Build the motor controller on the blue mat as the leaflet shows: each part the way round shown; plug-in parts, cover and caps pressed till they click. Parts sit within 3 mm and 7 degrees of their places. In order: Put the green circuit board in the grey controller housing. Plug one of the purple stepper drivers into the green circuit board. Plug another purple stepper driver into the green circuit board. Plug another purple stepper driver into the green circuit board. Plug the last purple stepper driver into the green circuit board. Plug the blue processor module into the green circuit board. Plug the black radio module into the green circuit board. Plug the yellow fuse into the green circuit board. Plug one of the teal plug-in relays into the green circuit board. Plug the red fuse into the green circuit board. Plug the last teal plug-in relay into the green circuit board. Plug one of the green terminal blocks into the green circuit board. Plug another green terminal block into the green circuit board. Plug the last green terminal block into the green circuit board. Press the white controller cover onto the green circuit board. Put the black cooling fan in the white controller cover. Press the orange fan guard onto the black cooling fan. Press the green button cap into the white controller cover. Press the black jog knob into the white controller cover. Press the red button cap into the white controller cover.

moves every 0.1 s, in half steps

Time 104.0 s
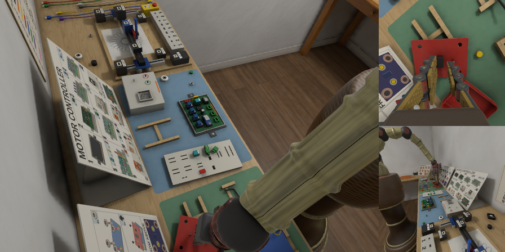C554 R531668291494599516599508486019e593520317

hold
R502496504500500500500
hold
R501498502
R499502503498500501500
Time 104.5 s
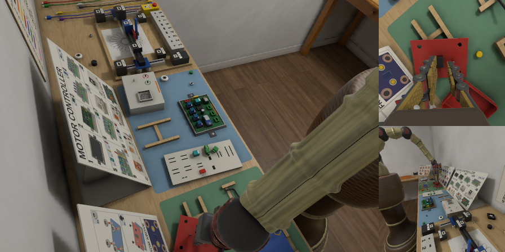C554 R531669291494599516599508486019e593520317

R498508505499500503500
R498510505499500503500
R500512504
R500510504
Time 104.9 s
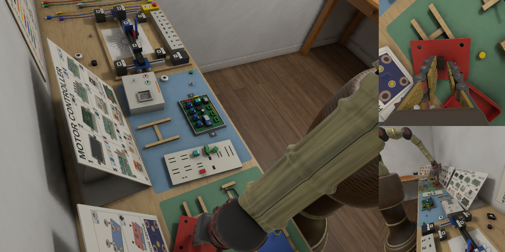C554 R531671291493599515598509486019e592521317

R500512504
R500510504
R500508504500500500488
R502504504
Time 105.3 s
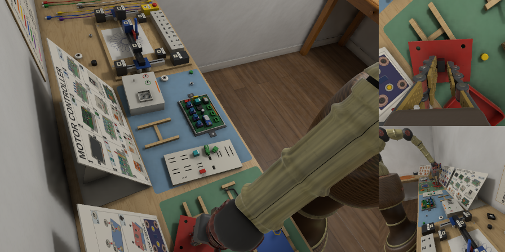C554 R530674292493599515598509486019e591523316

R502500504
hold
hold
hold
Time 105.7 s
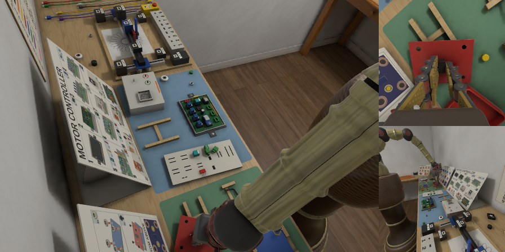C554 R530675292493599515598509486014e591524316

hold
hold
hold
hold
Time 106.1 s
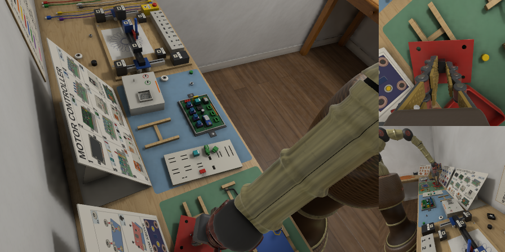C554 R530675292493599515598509486013e591524316

hold
R502496505
Re489498494
hold
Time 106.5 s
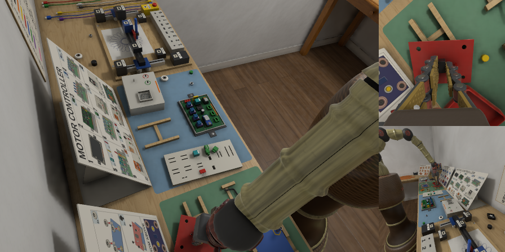C554 R531675292493599515598509486013e591523316

hold
hold
R502490505
R502482510498498501500
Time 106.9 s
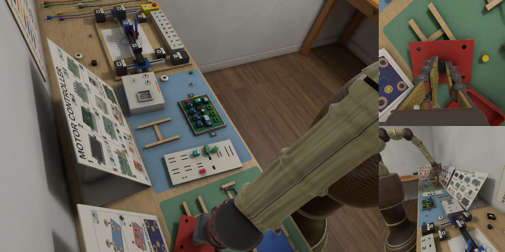C554 R531674292493599515598509486013e591523316

R500472515498494501500
R500466520497486499500
R498470534493466494500
R495480548487448491500
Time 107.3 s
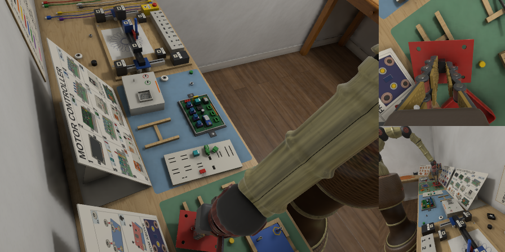C554 R530669296492599512600508497013e592517321

R493492558485438487500
R493500558488438488500
R496512541491454491500
R500518524498474495500
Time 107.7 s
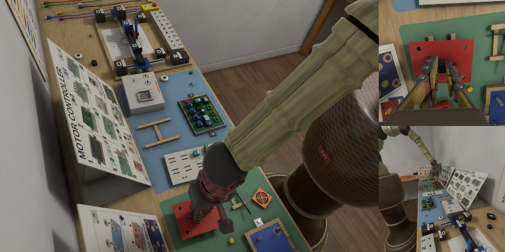C554 R529670307499600500593501536013e587516331

R502512510
R502502504500496500500
hold
hold
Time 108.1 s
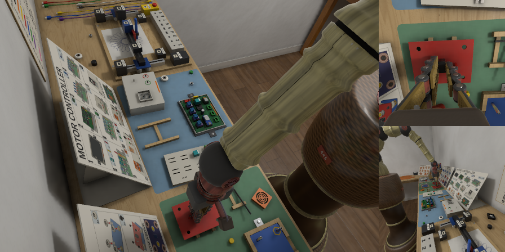C554 R529672307500600500591500541013e586517331

R504500505
R505506506
R506510504
R503508503
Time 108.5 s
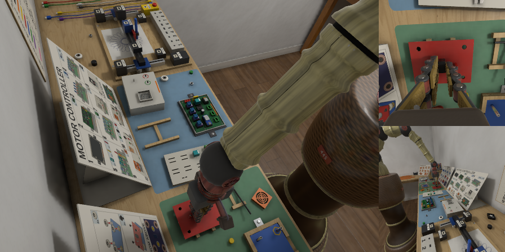C554 R530674308500600500591500540013e586518331

R501506502
R501502502
R502502504
hold
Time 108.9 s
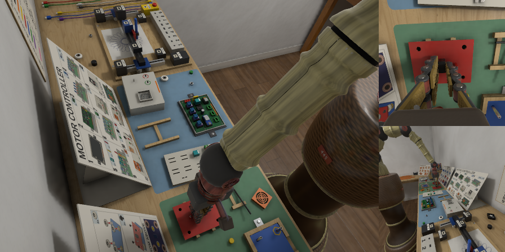C554 R530674308500600500591500540013e585519331

hold
R502504504500500500510
R502504504500500500507
hold
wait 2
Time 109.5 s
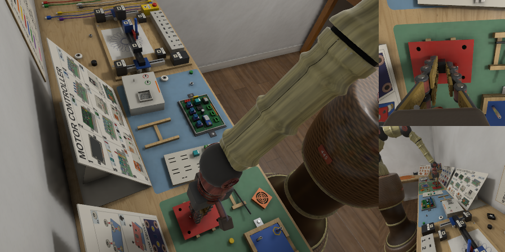C554 R530675308500600500591500540016e585520331

hold
hold
hold
hold
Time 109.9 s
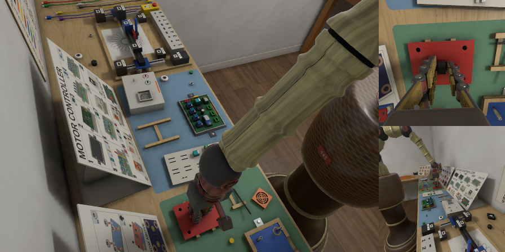C554 R530675308500600500591500540020e585519331

hold
hold
R501484502
R502470505
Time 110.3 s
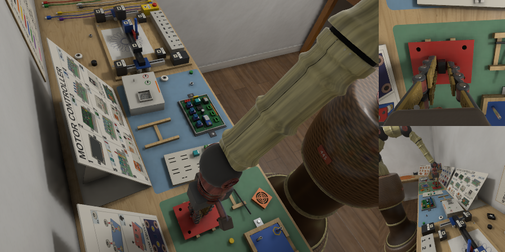C554 R530674308500600500591500540020e585519331

R505468526
R510478552500500500508
R513488582
R514494599
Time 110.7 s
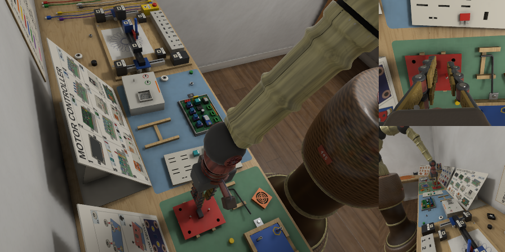C554 R532670320500600500591501540020e587514337

R518498608
R519500601
R512506576
R510514546
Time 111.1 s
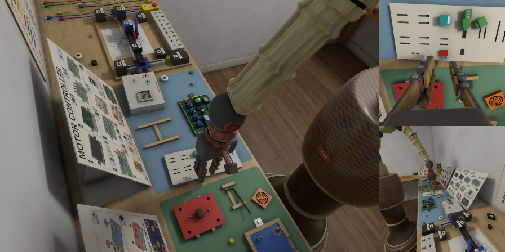C554 R535671338500600499591501541028e587511348

R505510520
hold
hold
hold
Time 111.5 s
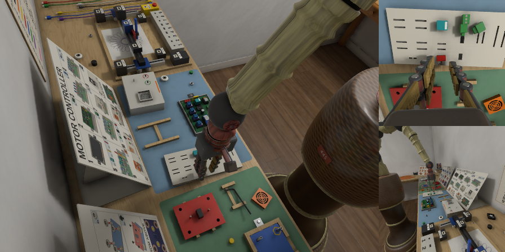C554 R535673339500600500591500540028e586512349

hold
hold
R501506502
R500514500
R502518499
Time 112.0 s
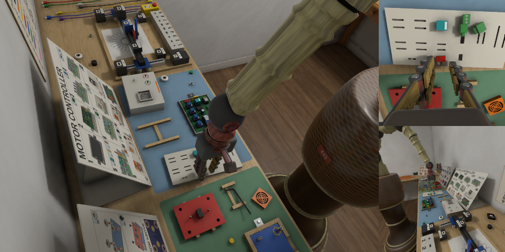C554 R535674339500600500591500541028e585514349

R500516500500502500486
R503510501
hold
hold
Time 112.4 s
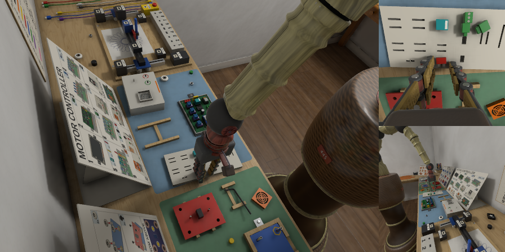C554 R535677339500600500592500540028e584516349

hold
R501498502
hold
hold
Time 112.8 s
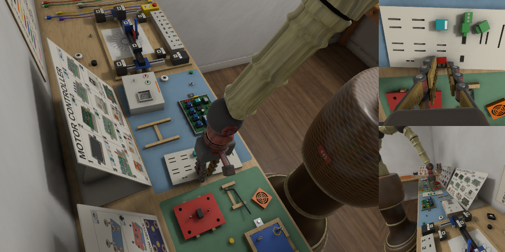C554 R535677339500600500592500540018e584516349

R501498502500500500494
hold
hold
hold
R503484501
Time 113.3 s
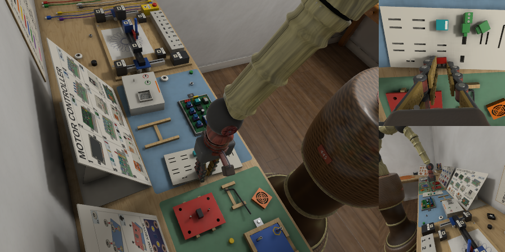C554 R535677339500600500592500540018e584516349

R502468505500496500500
R503450525500482500500
R505444550500466500500
R507454580500448500500
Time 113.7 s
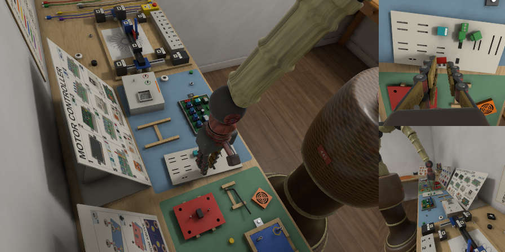C554 R535669343500600500586500551018e588509352

R507472600500434500500
R509488608502426499500
R505494603502424499500
R507498600503422501500
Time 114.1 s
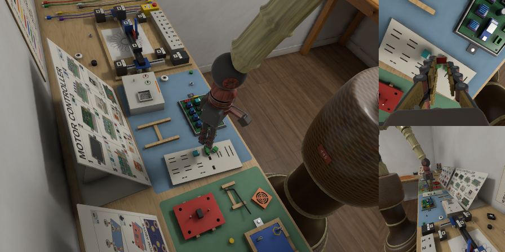C554 R536665364500600499551501586018e590506365

R508498597503422501500
R509498599503422501500
R507498600503424501500
R508500597503430501500
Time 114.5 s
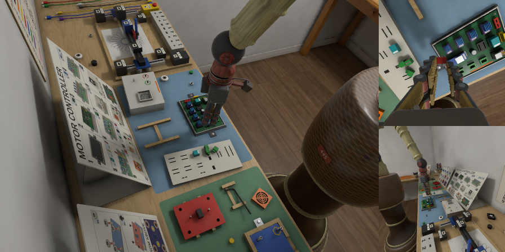C554 R538666384500600499499501600018e591506377

R509502593503438501500
R506510576503452501500
R506518557503466501500
R505522531502480499500
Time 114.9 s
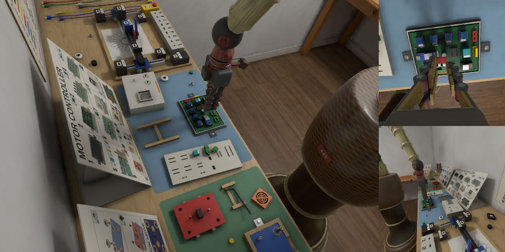C554 R539668401500600499464501593018e590509387

R503520512502490499500
R500510500503496501500
hold
hold
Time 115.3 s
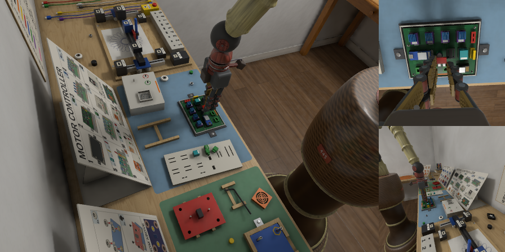C554 R539671402500600500460500592018e589511388

hold
hold
hold
R503498497
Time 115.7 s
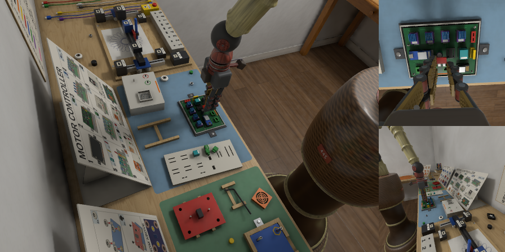C554 R539671402500600500460500592018e589511388

hold
hold
hold
R503502497500500500510
R503508497
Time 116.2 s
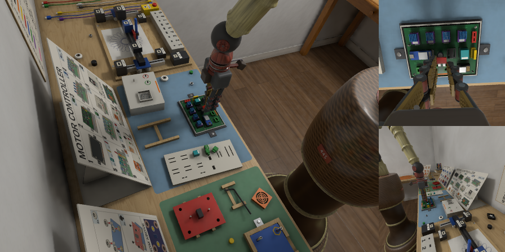C554 R539672402500600500460500592018e589511388

R503510497
R502508499
R502506499500500500495
R502504499500500500490
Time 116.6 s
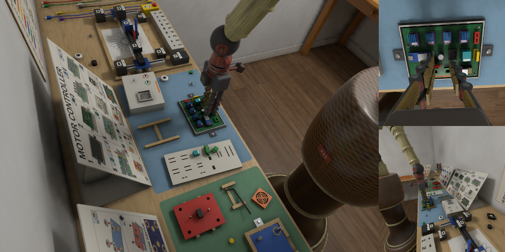C554 R539674402500600500460500592028e588513388

R502502499
R501500497
R499500498
R497500497
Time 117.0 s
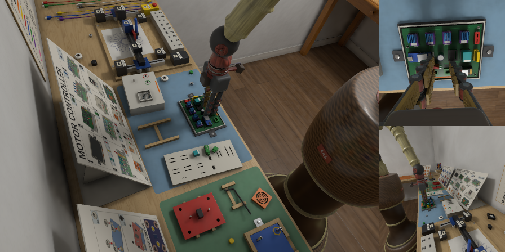C554 R539675402500600500460500592028e587514388

R497500497
R497500497
R497500497
R495500498501500502500
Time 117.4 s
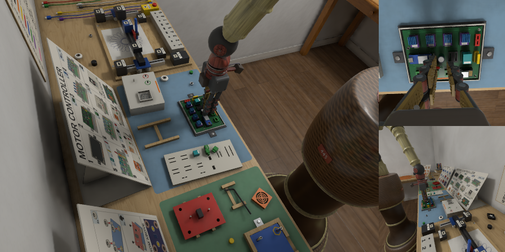C554 R538675401501600500460500592017e587515388

hold
R501498497
R501498497
R499498498
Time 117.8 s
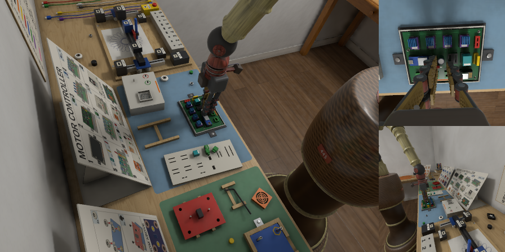C554 R537675401500600500460500591018e586515387

R499498498
hold
hold
hold
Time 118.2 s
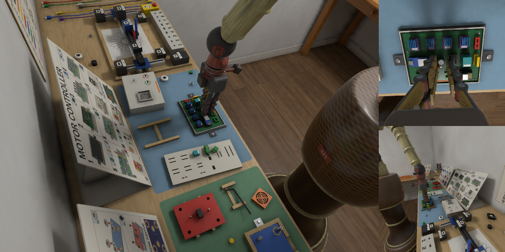C554 R537675401500600500460500591018e586515387

hold
R504498500
hold
R507498501
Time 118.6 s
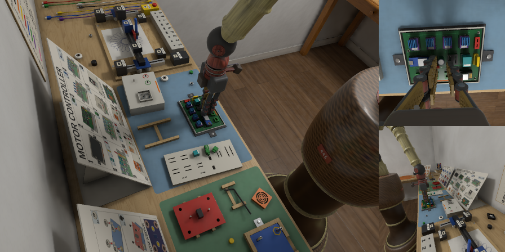C554 R537675401500600500460500591018e586515387

R509498500
R510498502
hold
R507498501
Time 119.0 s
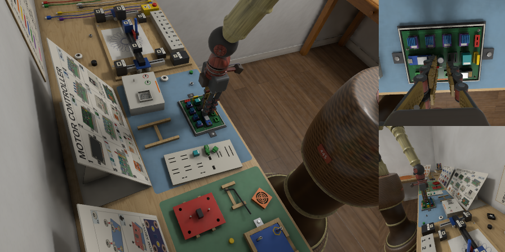C554 R538675401500600500460500591017e587514388

hold
hold
hold
hold
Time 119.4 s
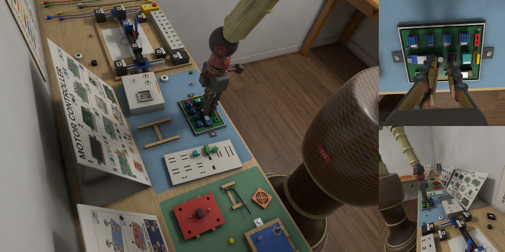C554 R538675402500600500460500591018e587514388

hold
R504492498
R504488498
R502484499
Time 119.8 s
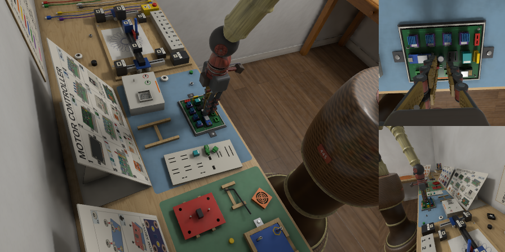C554 R539675401500600500460500591018e587514388

R502482499500496500500
R503484497500474500500
R504488494500448500492
R505492491502424499500
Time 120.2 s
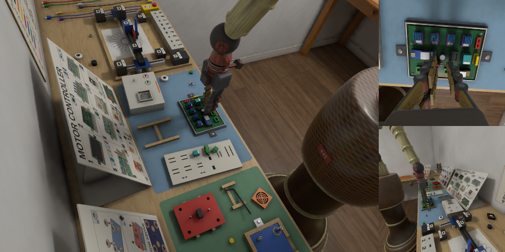C554 R539672401500600500444500583018e588512387

R507496490503410501500
R507498490501402502500
R507498490500398500500
R507496490500398500500
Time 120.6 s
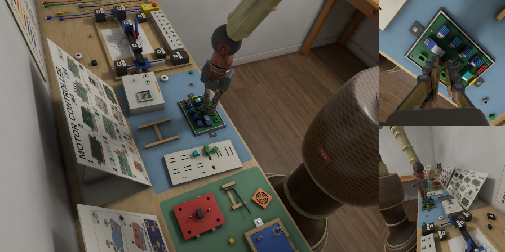C554 R539672399500600500404500529009e589511386

R507496490500402500500
R507500490500416500500
R506502493500432500500
R505502496501460502500
